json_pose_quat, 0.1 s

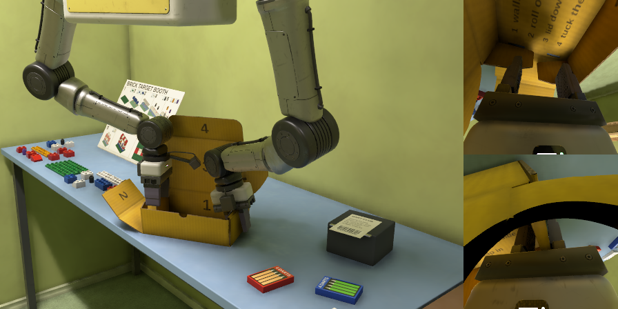R 250 -50 25, 7 -25 -97, 27 -93 26, 23. L 180 162 78, 0 0 -100, -92 -38 0, 57. Base. Camera -772 -730 556, 79 55 -27, 57 -82 1
{"right": {"position": [0.250, -0.050, 0.025], "rotation": [0.130, 0.981, 0.140, 0.019], "gripper": 0.023}, "left": {"position": [0.180, 0.162, 0.078], "rotation": [0.000, -0.831, 0.556, -0.001], "gripper": 0.057}, "base": [0.000, 0.000, 0.000]}

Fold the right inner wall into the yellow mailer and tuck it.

{"right": {"position": [0.249, -0.051, 0.010], "rotation": [0.143, 0.980, 0.139, 0.020], "gripper": 0.019}, "left": {"position": [0.182, 0.164, 0.075], "rotation": [-0.001, -0.831, 0.556, 0.001], "gripper": 0.058}}
